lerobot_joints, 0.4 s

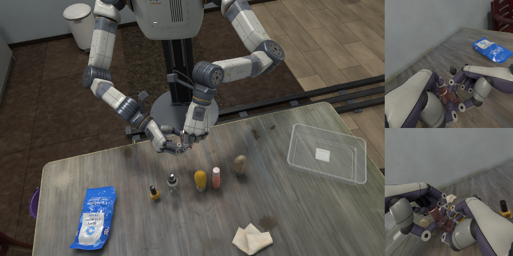R joints 45 17 -44 83 -117 38 -127, 654 67 144, -5 91 -42, 100 6 0, 15, tips 16 28 124, 23 60 125, 2 57 125, -10 43 56, -22 42 51. L joints 65 28 -54 90 50 -76 49, 653 70 165, -3 -26 -97, -99 11 0, 8, tips 17 -30 106, 18 -62 108, 6 -43 72, -10 -40 64, -21 -40 58. Torso joints 577. Base. Camera 1157 131 888, -60 -5 -80, 0 100 -6
{"right_j1.pos": 45.2, "right_j2.pos": 17.1, "right_j3.pos": -43.6, "right_j4.pos": 82.9, "right_j5.pos": -117.4, "right_j6.pos": 38.4, "right_j7.pos": -126.8, "right_grip.pos": 16, "right_thumb_x.pos": 15.6, "right_thumb_y.pos": 28.1, "right_thumb_z.pos": 124.3, "right_index_x.pos": 23.0, "right_index_y.pos": 59.6, "right_index_z.pos": 124.9, "right_middle_x.pos": 1.9, "right_middle_y.pos": 57.1, "right_middle_z.pos": 124.8, "right_ring_x.pos": -10.0, "right_ring_y.pos": 43.1, "right_ring_z.pos": 55.7, "right_little_x.pos": -21.8, "right_little_y.pos": 41.8, "right_little_z.pos": 51.0, "left_j1.pos": 65.1, "left_j2.pos": 27.8, "left_j3.pos": -54.4, "left_j4.pos": 90.4, "left_j5.pos": 50.3, "left_j6.pos": -75.7, "left_j7.pos": 48.5, "left_grip.pos": 8, "left_thumb_x.pos": 17.1, "left_thumb_y.pos": -29.8, "left_thumb_z.pos": 106.2, "left_index_x.pos": 17.8, "left_index_y.pos": -62.4, "left_index_z.pos": 107.9, "left_middle_x.pos": 6.3, "left_middle_y.pos": -43.3, "left_middle_z.pos": 72.1, "left_ring_x.pos": -9.9, "left_ring_y.pos": -40.2, "left_ring_z.pos": 64.2, "left_little_x.pos": -21.3, "left_little_y.pos": -39.6, "left_little_z.pos": 58.1, "t1.pos": 576.7, "forward.pos": 0.0, "left.pos": 0.0, "turn_left.pos": 0.0}

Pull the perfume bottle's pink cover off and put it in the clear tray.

{"right_j1.pos": 45.2, "right_j2.pos": 17.1, "right_j3.pos": -43.6, "right_j4.pos": 82.9, "right_j5.pos": -117.4, "right_j6.pos": 38.4, "right_j7.pos": -126.7, "right_grip.pos": 1, "right_thumb_x.pos": 19.4, "right_thumb_y.pos": 57.6, "right_thumb_z.pos": 113.1, "right_index_x.pos": 21.2, "right_index_y.pos": 47.5, "right_index_z.pos": 120.3, "right_middle_x.pos": 5.0, "right_middle_y.pos": 44.6, "right_middle_z.pos": 119.0, "right_ring_x.pos": -9.9, "right_ring_y.pos": 42.6, "right_ring_z.pos": 55.9, "right_little_x.pos": -21.3, "right_little_y.pos": 41.0, "right_little_z.pos": 51.0, "left_j1.pos": 66.2, "left_j2.pos": 27.8, "left_j3.pos": -53.9, "left_j4.pos": 90.7, "left_j5.pos": 51.0, "left_j6.pos": -76.9, "left_j7.pos": 48.5, "left_grip.pos": 0, "left_thumb_x.pos": 18.1, "left_thumb_y.pos": -33.4, "left_thumb_z.pos": 105.3, "left_index_x.pos": 18.8, "left_index_y.pos": -56.0, "left_index_z.pos": 105.8, "left_middle_x.pos": 6.4, "left_middle_y.pos": -43.3, "left_middle_z.pos": 67.2, "left_ring_x.pos": -9.8, "left_ring_y.pos": -40.0, "left_ring_z.pos": 59.7, "left_little_x.pos": -20.4, "left_little_y.pos": -40.5, "left_little_z.pos": 54.4, "t1.pos": 576.7, "forward.pos": 0.0, "left.pos": 0.0, "turn_left.pos": 0.0}
